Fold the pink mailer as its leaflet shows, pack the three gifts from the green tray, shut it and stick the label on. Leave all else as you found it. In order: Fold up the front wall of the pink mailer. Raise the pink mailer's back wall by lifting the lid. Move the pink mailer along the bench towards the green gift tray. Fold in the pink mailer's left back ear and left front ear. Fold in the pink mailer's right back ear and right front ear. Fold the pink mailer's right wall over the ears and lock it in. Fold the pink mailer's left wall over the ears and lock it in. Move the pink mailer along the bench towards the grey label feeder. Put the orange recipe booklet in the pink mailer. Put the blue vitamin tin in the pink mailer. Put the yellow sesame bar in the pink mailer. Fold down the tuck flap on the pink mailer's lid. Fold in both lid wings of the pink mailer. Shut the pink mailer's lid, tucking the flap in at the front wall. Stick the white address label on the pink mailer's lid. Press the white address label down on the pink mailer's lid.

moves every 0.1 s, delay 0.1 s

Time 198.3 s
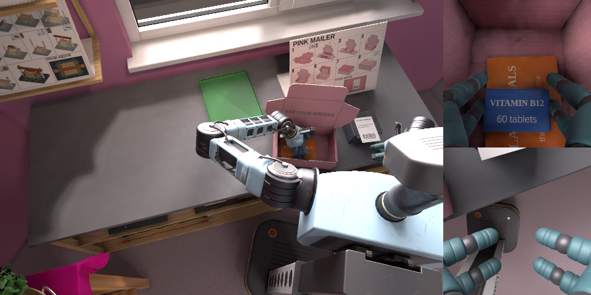C565 R647761355500600500599500489034t519475609i519525610m481525610r481475610e706703307 L582786381557582494490500401066t519541631i519459631m481455631r481545631e488710351

hold
hold
L500499499t500511500i500489500m500536496r500464496
Lt500514500i500486500m500532499r500468499
Lm500530499r500470499
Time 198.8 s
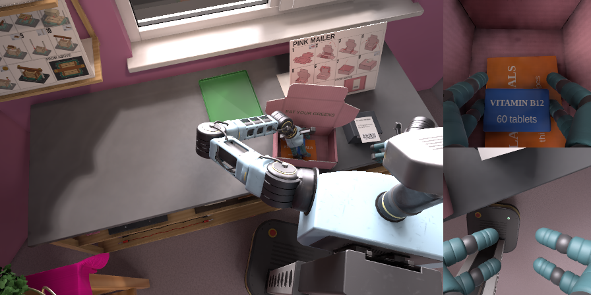C565 R647761355500600500599500489034t519475609i519525610m481525610r481475610e706703307 L582786380557582494490500401069t519543631i519458631m481455631r481545631e488710351

Lm500528499r500471499
Lm500526499r500473499
Lm500525499r500475499
L500494499m500523499r500477499
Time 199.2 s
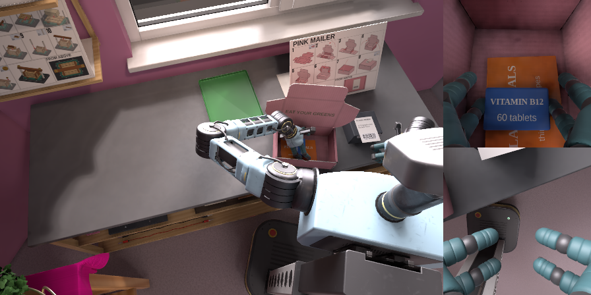C565 R647761355500600500599500489034t519475609i519525610m481525610r481475610e706703307 L582786380557582494490500401093t519555631i519446631m481455633r481545633e488710351

L500479499m500521499r500478499
L501464499m500519500r500480500
L500453499m500518500r500482500
L498450497t500491500i500509500m500502499r500498499
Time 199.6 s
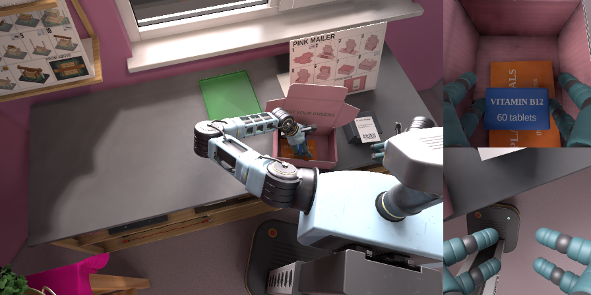C565 R647761355500600500599500489034t519475609i519525610m481525610r481475610e706703307 L582777381557582494490500400093t519555631i519446631m481454633r481545633e486706350

L491452492500499502500t500488500i500512500m500495498r500505498
L479460490500498505500t500489500m500494498r500507498
L461476493500496509500t500489500i500511500m500494499
L446492497499494513500t500490500i500511500
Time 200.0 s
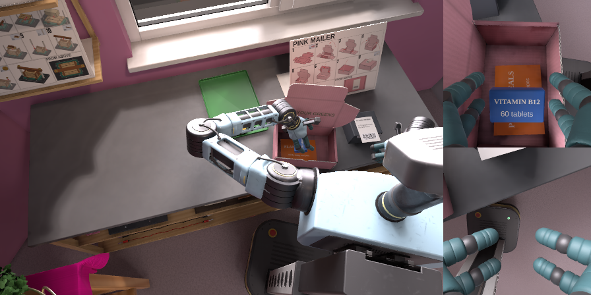C565 R647761355500600500599500489034t519475609i519525610m481525610r481475610e706703307 L578764379555584495492500400071t519543631i519456631m481450632r481550632e482701348

L437502502499493515500t500496500i500507500m500509500r500491500
L433506504498492516500t500498500i500502500m500501500r500499500
L432508508499492516500t500498500i500503500m500511500r500489500
L433509512499493516500t500497500m500510500r500489500
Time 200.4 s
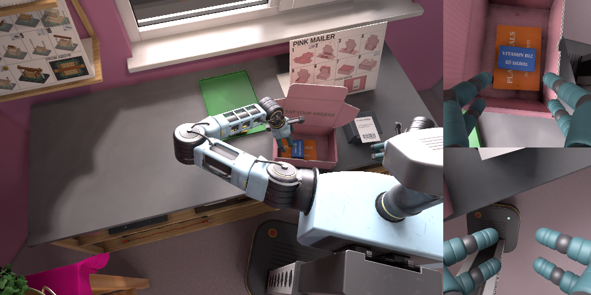C565 R647761355500600500599500489034t519475609i519525610m481525610r481475610e706703307 L555764380539592499501498400057t519537631i519464631m481453632r481547632e473693338

L433510515499493516500
L434511518498493515500m500505500r500495500
L436512522499493515500t500490498i500515497m500512498r500489498
L439513527499494515500t500499500i500501500m500502500r500498500
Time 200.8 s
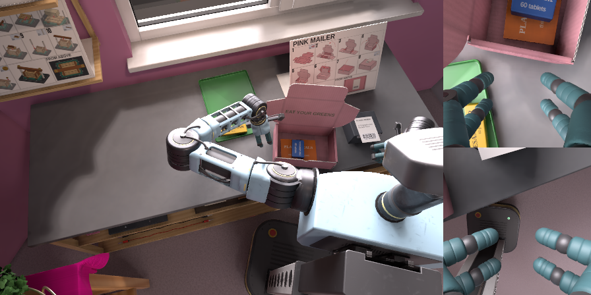C565 R647761355500600500599500489034t519475609i519525610m481525610r481475610e706703307 L536768385526597500508498400052t519534631i519466631m481462632r481538632e470690334

L443514534499495515500t500502500i500498500m500503500r500497500
L447515540499495515500t500505501
L449516544499496515500e513511523
L456515539500496514500e514511523
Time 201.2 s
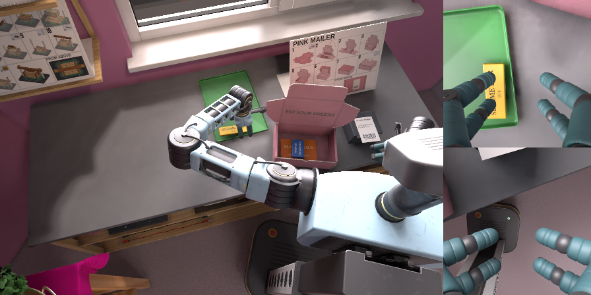C565 R647761355500600500599500489034t519475609i519525610m481525610r481475610e706703307 L516773399509600499515498401051t519534631i519467631m481466631r481534631e472692338

L470509527e510507516
Le506502510
hold
hold
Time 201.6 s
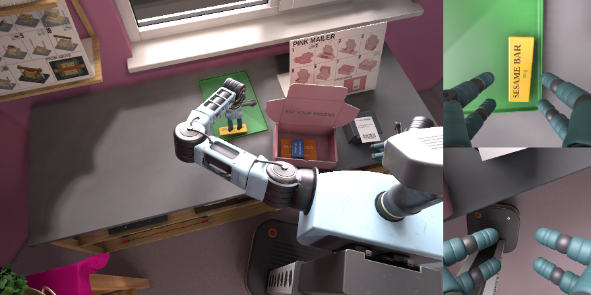C565 R647761356500600500599500489034t519475609i519525610m481525610r481475610e706703307 L508776406501600500517499401052t519534631i519466631m481466631r481534631e475693341

hold
hold
hold
hold
L504520499500501500500t500501500i500499500m500499500r500501500
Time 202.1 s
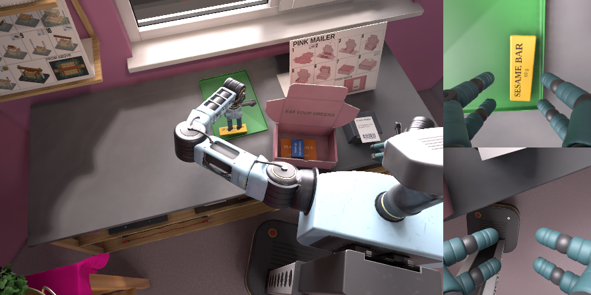C565 R647761355500600500599500489034t519475609i519525610m481525610r481475610e706703307 L508776406500600500517500401052t519534631i519466631m481466631r481534631e475693342

L507539499500503500500
L507543499
L504532500
L501518503
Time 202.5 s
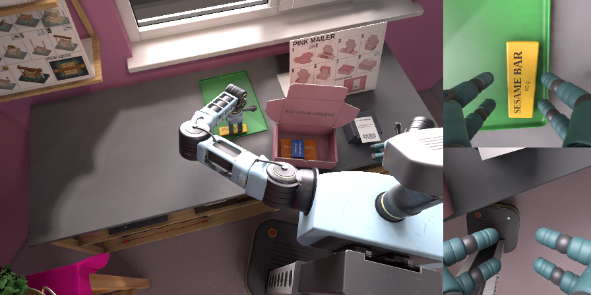C565 R647761355500600500599500489034t519475609i519525610m481525610r481475610e706703307 L510786406500600500515499401053t519535631i519466631m481465631r481534631e477696344

L500509505
L500505505
L500505503
hold
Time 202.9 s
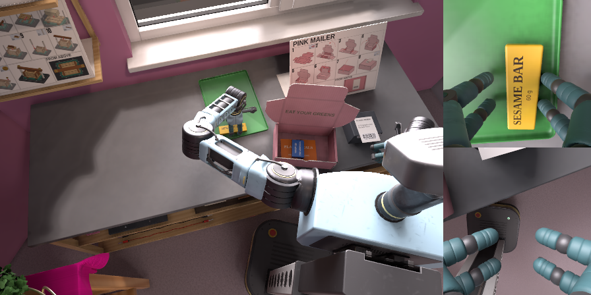C565 R647761355500600500599500489034t519475609i519525610m481525610r481475610e706703307 L510790407501600500514500401053t519535631i519466631m481465631r481535631e479699346

L500502499
hold
Lt500494500i500506500m500506500r500494500
Lt500488500i500512500m500512500r500488500
